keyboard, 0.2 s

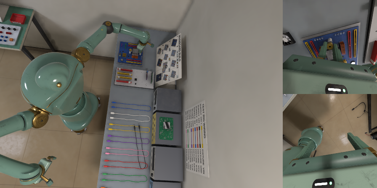R -386 1095 -112, 0 100 0, -42 0 -91, 110. L 182 1292 845, 0 100 0, -53 0 -85, 20. Base. Camera 1371, 13 94 31, 99 -14 0

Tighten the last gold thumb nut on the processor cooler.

L> e25 x10
